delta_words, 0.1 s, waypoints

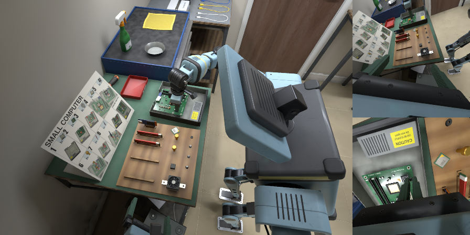R 10 833 669, -1 100 -1, -26 -1 -97, 8. L -75 664 124, 2 58 81, 82 46 -35, 110. Base. Camera 911, 0 81 59, 100 0 0

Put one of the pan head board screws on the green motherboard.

R left 22 up 2 away 46 cw 1 close 8 L up 1 B500501500
